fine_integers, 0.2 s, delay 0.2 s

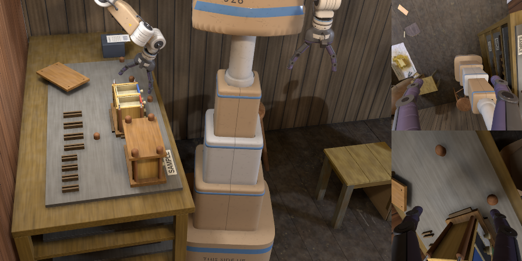R 1 -444 103, -9 -38 -92, 32 87 -39, 126, tips 0 -75 146, 0 74 147. L 360 195 418, 0 0 -100, 0 -100 0, 126, tips 0 75 146, 0 -74 147. Base. Camera 1759 -211 1205, -79 2 -61, -1 100 4
60,-44385,10267,-5196,-30149,6213,12610,0,-7452,14575,0,7393,14672,36043,19505,41815,-31408,-8,37,12610,0,7457,14601,0,-7405,14655,0,0,0

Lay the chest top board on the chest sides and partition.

-2538,-51352,10133,3006,-28342,5450,12610,0,-7458,14631,0,7443,14677,35908,19507,41854,-31408,-7,31,12610,0,7457,14601,0,-7405,14655,1,0,-1
